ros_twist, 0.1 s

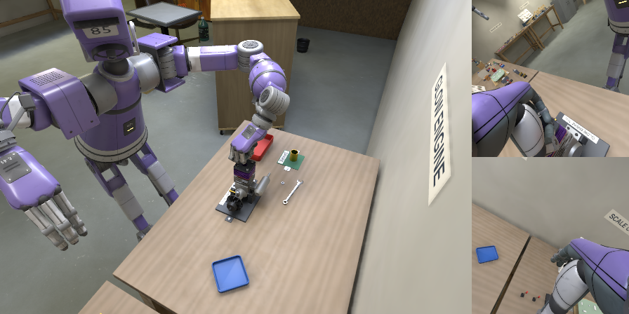R 447 -381 385, 0 0 -100, 100 0 0, 96, tips 15 -12 123, 21 106 124, 4 106 125, -13 107 122. L 473 121 158, 0 1 -100, 27 96 1, 0, tips 17 -36 105, 19 -57 108, 7 -43 70, -10 -40 62. Base. Camera 876 -425 796, -46 58 -68, 79 61 -1

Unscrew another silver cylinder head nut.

right_twist: {linear: {x: 0.000, y: 0.000, z: 0.000}, angular: {x: 0.00, y: 0.00, z: 0.00}}
right_gripper: {position: 0.096}
right_thumb: {thumb_x: 0.000, thumb_y: 0.000, thumb_z: 0.000}
right_index: {index_x: 0.000, index_y: 0.000, index_z: 0.000}
right_middle: {middle_x: 0.000, middle_y: 0.000, middle_z: 0.000}
right_ring: {ring_x: 0.000, ring_y: 0.000, ring_z: 0.000}
left_twist: {linear: {x: -0.001, y: 0.015, z: 0.001}, angular: {x: 0.00, y: 0.02, z: 1.80}}
left_gripper: {position: 0.000}
left_thumb: {thumb_x: 0.000, thumb_y: 0.000, thumb_z: 0.000}
left_index: {index_x: 0.000, index_y: 0.000, index_z: 0.000}
left_middle: {middle_x: 0.000, middle_y: 0.000, middle_z: -0.017}
left_ring: {ring_x: 0.000, ring_y: 0.000, ring_z: -0.017}
cmd_vel: {linear: {x: 0.000, y: 0.000}, angular: {z: 0.00}}
